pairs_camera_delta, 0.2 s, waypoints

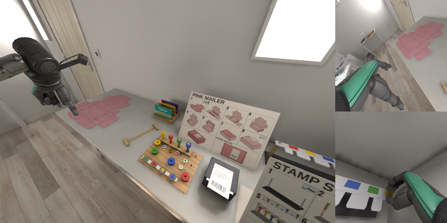R 774 224 432, 1 81 59, 74 -40 54, 14, tips 13 32 124, 25 60 125, 5 61 125, -10 41 58, -22 41 52. L -385 -14 442, 1 81 59, 84 32 -45, 96, tips 15 12 123, 24 -106 124, 6 -107 125, -10 -40 66, -21 -39 59. Base. Head 9 31. Camera 570, -1 -81 -58

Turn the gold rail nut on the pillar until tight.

R: position x=+0 y=+0 z=+1 rotation rx=+0.1 ry=+7.3 rz=+5.2 grip=-13 thumb thumb_x=+6 thumb_y=+34 thumb_z=-15 index index_x=-3 index_y=-15 index_z=-6 middle middle_x=+0 middle_y=-16 middle_z=-8 ring ring_x=+0 ring_y=+1 ring_z=-1 little little_x=+0 little_y=+0 little_z=+0 | L: position x=+0 y=+0 z=+0 thumb thumb_x=+1 thumb_y=+0 thumb_z=+0 index index_x=+0 index_y=+0 index_z=+0 middle middle_x=-1 middle_y=+0 middle_z=+0 ring ring_x=+0 ring_y=+0 ring_z=+0 little little_x=+0 little_y=+0 little_z=+0 | base forward=+0 left=+0 turn_left=+0.0 | head pan=-0.1 tilt=+0.0
